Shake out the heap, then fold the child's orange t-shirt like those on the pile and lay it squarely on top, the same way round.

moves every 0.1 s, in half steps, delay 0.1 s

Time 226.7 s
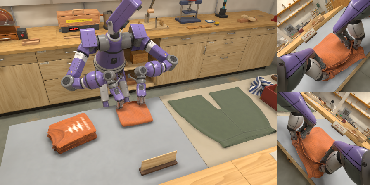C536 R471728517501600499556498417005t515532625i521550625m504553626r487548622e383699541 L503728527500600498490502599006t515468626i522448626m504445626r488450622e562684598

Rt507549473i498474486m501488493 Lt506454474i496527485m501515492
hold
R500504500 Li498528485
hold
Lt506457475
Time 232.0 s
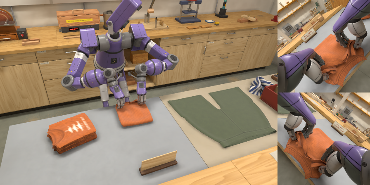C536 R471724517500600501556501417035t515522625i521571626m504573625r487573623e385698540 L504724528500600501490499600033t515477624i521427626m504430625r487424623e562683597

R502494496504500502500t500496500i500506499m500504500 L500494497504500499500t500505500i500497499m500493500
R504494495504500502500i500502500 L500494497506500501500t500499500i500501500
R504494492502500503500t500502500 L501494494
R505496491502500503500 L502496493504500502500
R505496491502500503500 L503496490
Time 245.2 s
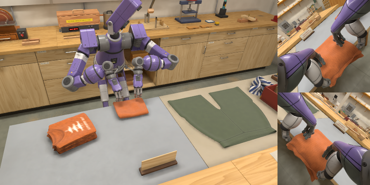C536 R465719533497600506555507417050t515514624i521579626m504579625r487580622e384700542 L497719544499600506490493599050t515486624i521421626m504420625r487420622e562683598

B463500500
B453500500
B452500500
B460500500
R502502496 B474500500
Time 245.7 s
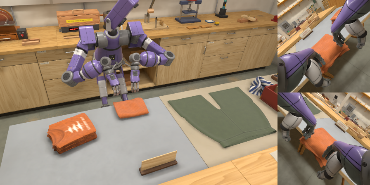C536 R459719550497600506556506417050t515514624i521579626m504579625r487580622e379700558 L491719562499600506490494599050t515486624i521421626m504420625r487420622e557683615

hold
hold
hold
hold
hold
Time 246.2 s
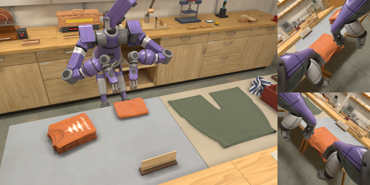C536 R457719556497600506555507417049t515514624i521579626m504579625r487580622e377700564 L489719567499600507490493599050t515486624i521421626m504420625r487420622e554683621

hold
hold
R501502494496500498500t500498500i500502500m500502500r500501500 L504502495494500499500t500502500i500498500m500499500r500498500
R503504490492500496500t500493500i500507500m500507500r500507500 L504504492492498499500t500507500i500492500m500493500r500493500
R503506488489502493500t500487500i500513500m500513500r500512500 L504506489489498499500t500513500i500487500m500488500r500487500
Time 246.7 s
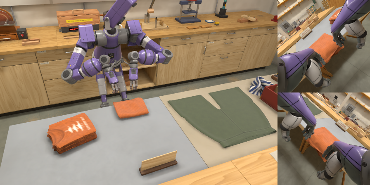C536 R457719555497600505556506417050t515514624i521579626m504579625r487580622e376700565 L489719567499600505490495599050t515486624i521421626m504420625r487420622e555683621

R505506486489502493500t500484500i500516500m500516500r500516499 L506506485486498498500t500516500i499484500m500484500r500484500
R505506484488502491500t500483500i500514500m500517500r500517499 L506506485485498497500t500517500i499485500m500483500r500486500
R505508484487502490500t500485499i500514499m500515500r500515500 L507506487485498497500t500515499i500489499m500485500r500489500
R503510485484502489500r500509500 L507508487483498498500i500492498r500492500
R503508488484502489500 L506510488482496499500r500494500
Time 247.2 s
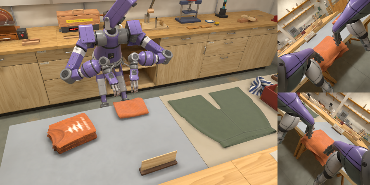C536 R459721551504600494554493416096t515491624i521602625m504602626r487603622e373701567 L491721563501600493489508599096t515509624i521398625m504398625r487399622e555686624

R503508490484502489500 L505510491480496497500
R502510493481502489500 L504510492478498497500
R501512494477502487500 L504512495475498497500
R501514494475502484500 L502512496471498495500
R499512496474502482500 L502512499468498494500e496520528
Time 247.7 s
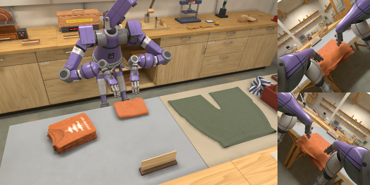C536 R460723548514596477551473418096t515488623i521604625m504607626r487607622e367704573 L492723560504596473486527595096t515513623i521397625m503394625r487393622e555690630

R499514496472502484500 L503514498468498494500
R500514497472502484500e476512534 L503514498468498494500
R500516497473502481500e478510534 L502514499468498494500
R499516498473502481500e481512537 L502516499468498494500
R498516501471502482500e485516539 L500516500468498494500
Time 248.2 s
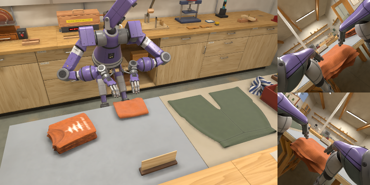C536 R460726546527585454543447427096t515488623i521604625m504607626r487607622e360707582 L493726558509584447487554583096t515513623i521397625m503394625r487393622e554696638

R498514501471502482500e490516536 L500514503466498496500
R497516502471502482500e494516535 L500514503465498494500
R498514504469502483500e499514531 L500514503467498493500
R500514503469502483500 L500514503467500493500
R498514501472500484500 L500516503467500493500
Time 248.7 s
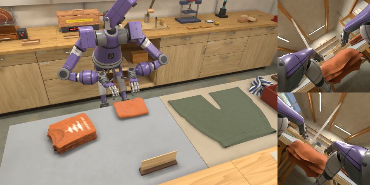C536 R460730546538564433532423445096t515488623i521604625m504607626r487607622e358711592 L493730558514564424489577563096t515513623i521397625m503394625r487393622e550702644

R497516502472500484500 L500516503467500493500
R498512501472500484500 L501512502469498493500
R500514503473502485500 L500512503471498495500
R500512503473502485500 L500514503471500495500
R500512503476500486500 L498512501472500494500
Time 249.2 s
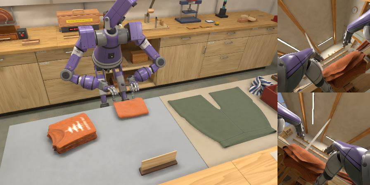C536 R460733546545539420519408466096t515488623i521604625m504607626r487607622e361715596 L493732558517538409493592538096t515513623i521397625m503394625r487393622e544708645

R498512501477500487500 L498512501475498494500e479518483
R498512501477500487500 L500512503476498496500
R500510503480500487500 L500510503476500496500
R500508503483500491500 L500508503479500496500
R498508501484502492500 L500508503482500496500
